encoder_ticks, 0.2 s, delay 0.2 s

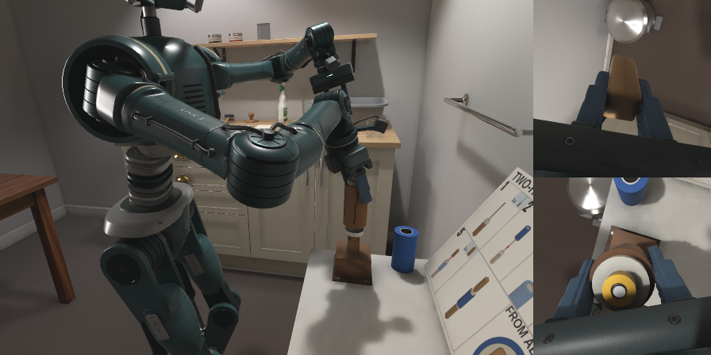R joints 70 31 -76 106 -121 85 51, 488 -67 1004, 33 12 -94, 36 -93 0, 51. L joints 91 45 -74 112 -98 95 145, 473 163 1149, 32 -5 -95, -93 18 -32, 27. Torso joints 477. Base. Camera 365 -767 1291, -11 94 -34, 99 10 -4
2846,2397,1184,3258,666,3018,2629,51,3088,2561,1209,3327,927,3133,3692,27,477,0,0,2048

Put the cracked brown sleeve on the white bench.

2931,2387,1245,3267,760,3107,2627,44,3088,2561,1209,3328,927,3133,3693,19,477,0,0,2048
